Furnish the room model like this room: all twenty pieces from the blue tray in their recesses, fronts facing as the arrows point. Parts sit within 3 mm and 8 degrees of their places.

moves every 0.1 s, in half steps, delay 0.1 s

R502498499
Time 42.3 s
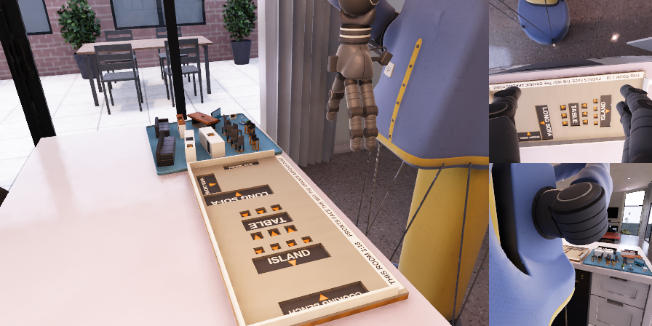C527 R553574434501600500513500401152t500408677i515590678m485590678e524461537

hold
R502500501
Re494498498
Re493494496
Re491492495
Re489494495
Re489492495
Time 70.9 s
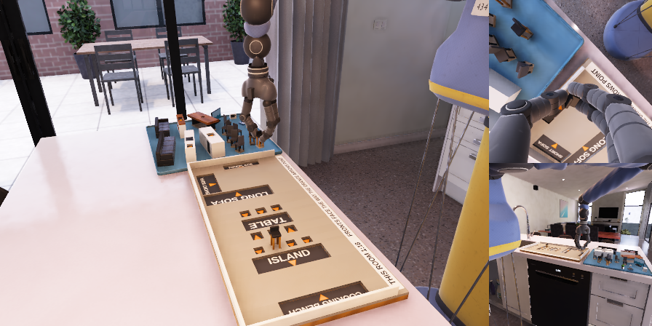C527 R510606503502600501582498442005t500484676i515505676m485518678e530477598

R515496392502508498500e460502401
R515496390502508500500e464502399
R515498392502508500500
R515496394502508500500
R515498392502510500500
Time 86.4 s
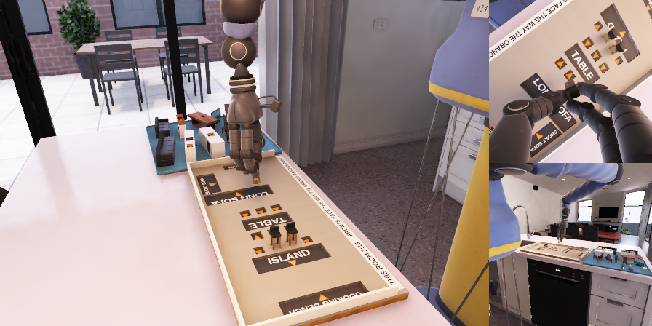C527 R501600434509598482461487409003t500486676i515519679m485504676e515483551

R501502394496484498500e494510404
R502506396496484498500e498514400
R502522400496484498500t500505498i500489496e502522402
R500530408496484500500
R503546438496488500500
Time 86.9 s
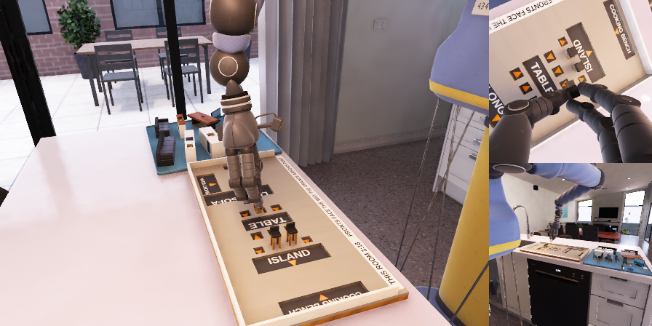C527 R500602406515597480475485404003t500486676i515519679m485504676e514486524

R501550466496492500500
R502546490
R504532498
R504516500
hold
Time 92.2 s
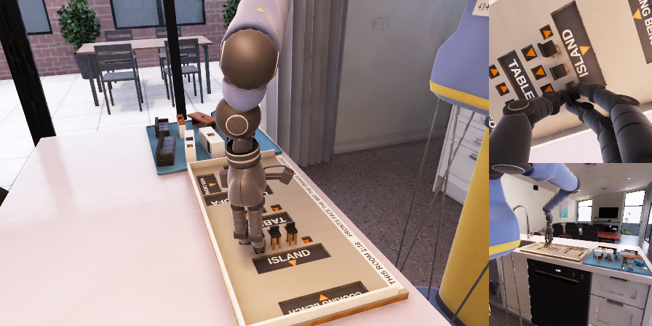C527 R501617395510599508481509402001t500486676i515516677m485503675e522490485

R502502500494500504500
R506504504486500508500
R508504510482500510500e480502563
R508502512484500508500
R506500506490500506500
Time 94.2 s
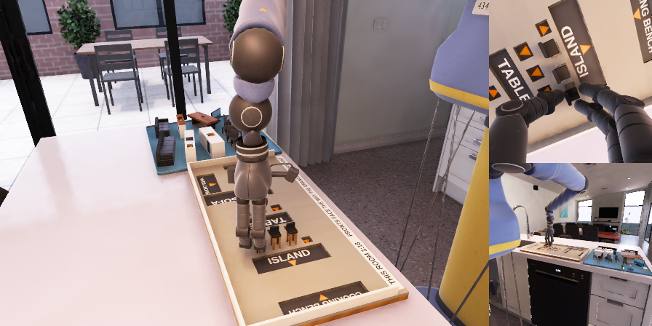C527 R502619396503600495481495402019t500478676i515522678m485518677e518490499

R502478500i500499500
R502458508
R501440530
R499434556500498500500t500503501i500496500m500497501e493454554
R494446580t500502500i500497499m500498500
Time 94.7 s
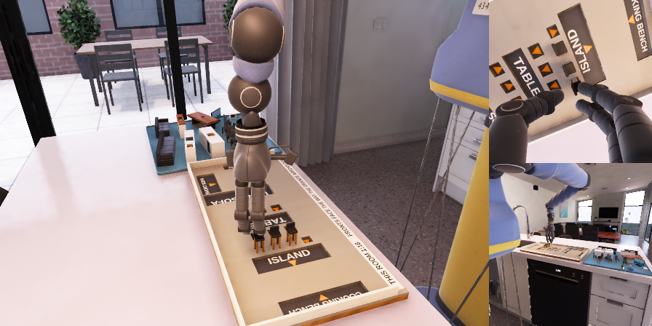C527 R501610401502600495481495402019t500478676i515521678m485520678e517485503

R492462598502498500500t500502500i500497500m500497500
R493480604t500504499i500496499m500497499
R493492606t500507497i500494498m500494498e494492596
R491496606t500502500i500499500m500498500e498490596
R492496604500498500500t500498501i500501501m500501501e502492596
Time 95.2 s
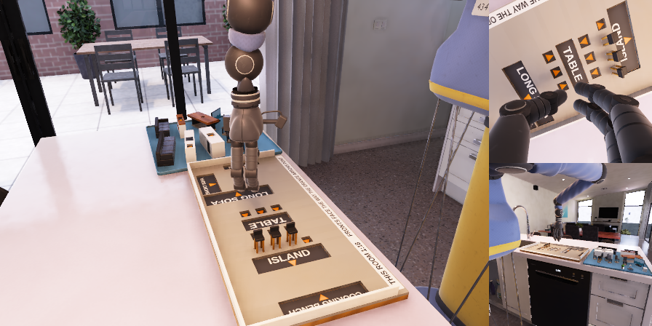C527 R499603428502600495482495402007t500485675i515514677m485515677e515477529

R492498606i500503501m500503501e506494598
R493498606t500498501
R491496606502500502500
R493498606
R493500606502498500500e518500590
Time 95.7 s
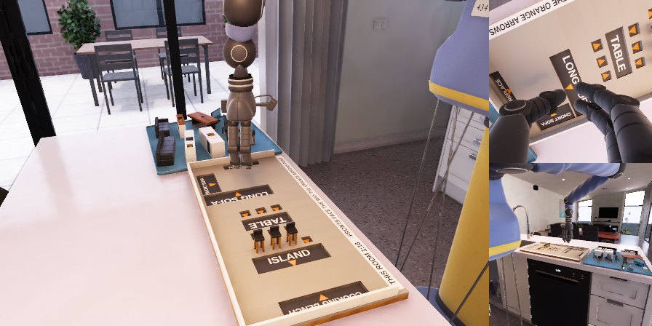C527 R496603457501600495483495402013t500482677i515517678m485517678e517475556

R493498606e522498589
R493496606e526500589
R493498606e530504589
R491496608e534504589
R493496606502498502500e538500591
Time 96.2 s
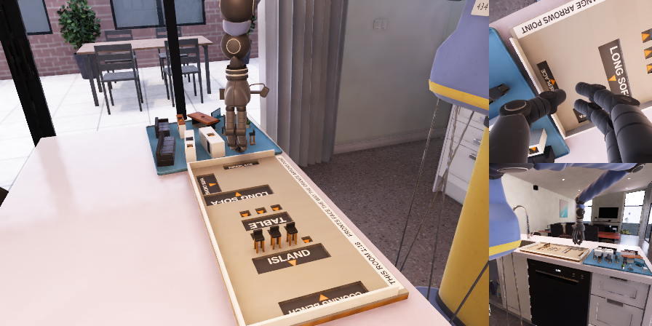C527 R493603487501600495484495401013t500482677i515517678m485517678e524474582

R492496604e538502581
R493498606e542506583
R493498606e544510581
R492498604e546510579
R490500602e546510573
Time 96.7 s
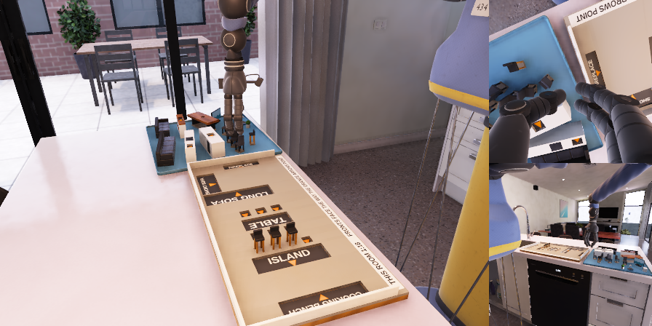C527 R491603516500600495485495401013t500482677i515517678m485517678e536475606

R492508600500498500500e546514567
R494514584
R496516566502500502500
R499518542
R501520522
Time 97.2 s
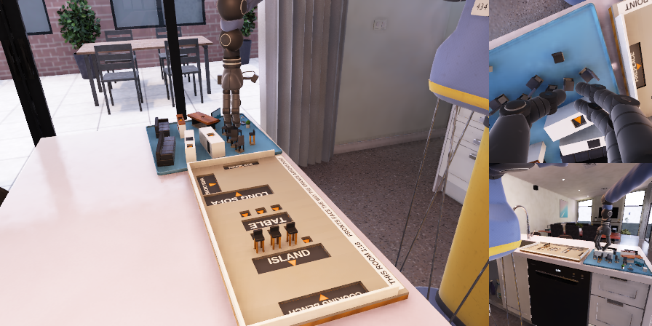C527 R488607539500600495486495401013t500482677i515517678m485517678e547478623

R502512506
hold
hold
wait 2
R502496500
R500496498
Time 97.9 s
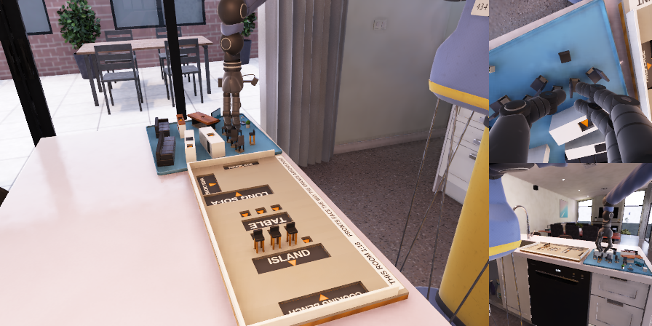C527 R488609541499600495486495401013t500482677i515517678m485517678e548480624

hold
R502496498
hold
hold
R504504496
R504512494
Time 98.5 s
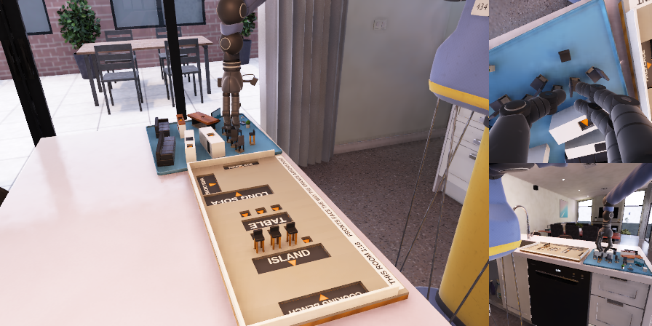C527 R488609541499600495486495401013t500482677i515517678m485517678e548480624

R502518496
R502520498
R502516498
R504510498
hold
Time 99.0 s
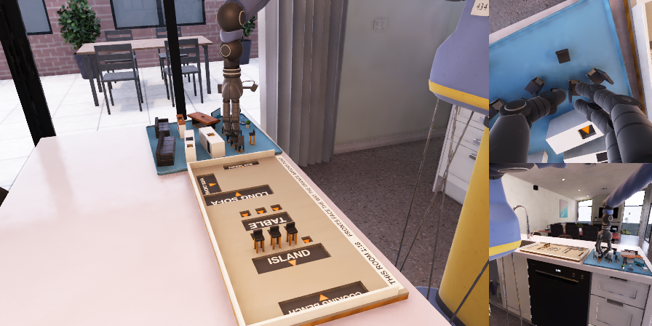C527 R488614540500600495486495401013t500482677i515517678m485517678e546482623

R504498498
Rt500504500i500496500m500496500
Rt500505500m500495500
Rt500505500i500496500
Rt500505500i500495500m500495500
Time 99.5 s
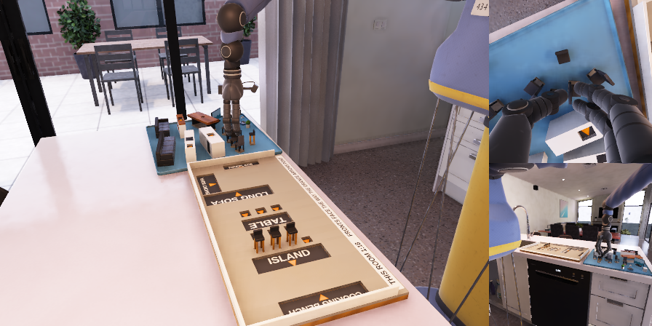C527 R488615540499600495486495401006t500485677i515514678m485514678e546483623

Rt500505500i500495500m500495500
Rt500502500i500495500m500495500
Rt500503498i500498499m500498499
Rt500508496i500495497m500495497
Rt500513494i500492496m500492496
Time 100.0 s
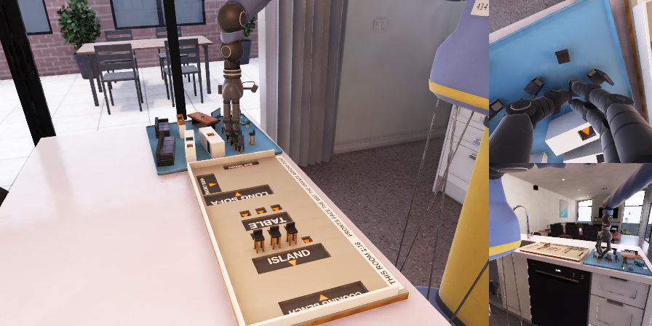C527 R488615540499600495486495401001t500487677i515511678m485511679e546483623

Rt500513494m500491496
Ri500491496m500491496
hold
hold
R502476500
R502450500
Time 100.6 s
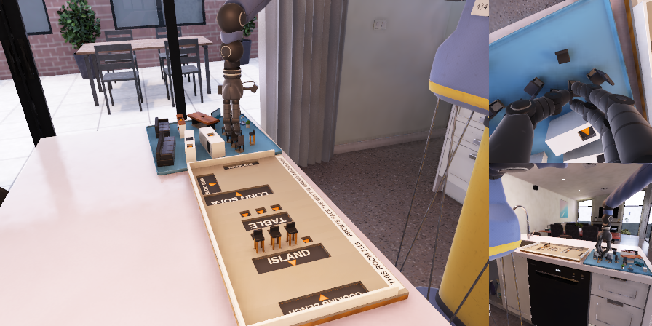C527 R488615540499600495486495401000t500489676i515511678m485510678e546483623

R504422496
R504408488
R505418454502496498500
R508442416502492496500e461470445
R508468392502488496500e444474419
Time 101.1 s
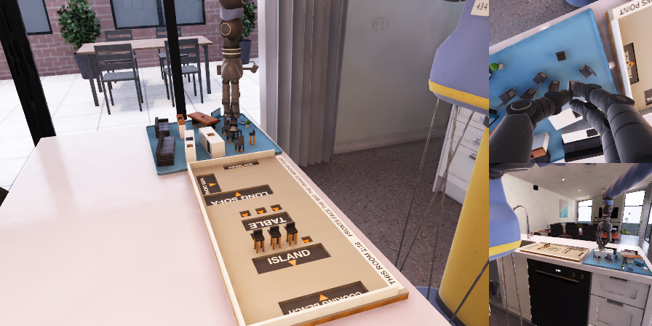C527 R488597536499600495487495401000t500489676i515511678m485510678e548476623

R507484386502488496500e442480411
R509492386502488496500e444486409
R509496388502488498500e448490409
R511496388502488498500
R511496388502488498500
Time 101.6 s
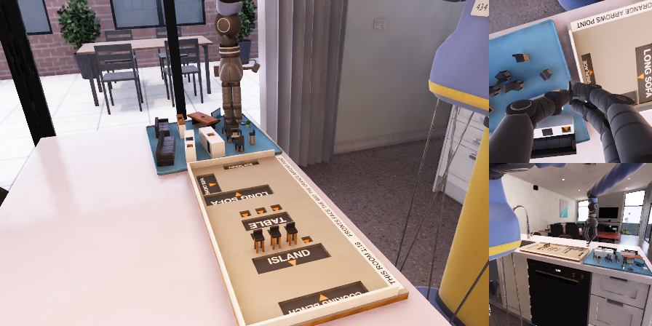C527 R490593507503600498498498400000t500489676i515511678m485510678e533470600

R509496386502488498500e458496401
R509498386500488498500e461498397
R509496386500488498500e465500395
R509496388502488498500e469504393
R511496388502488498500e473506389
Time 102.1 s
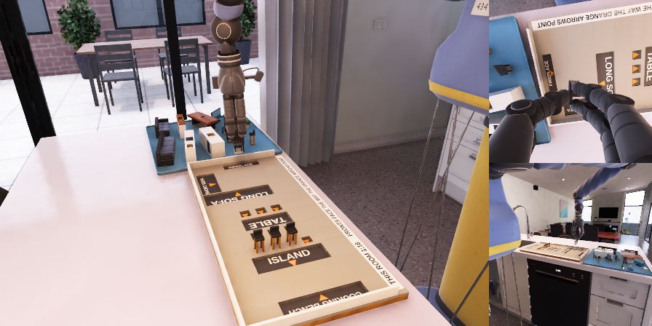C527 R491592476506600500509500400000t500489676i515511678m485510678e522468571

R511498386502488498500e479504390
R509504386500488498500e483508386
R509512388502488498500e487514386
R507526394502488500500e489526388
R508542406502488500500e494534396
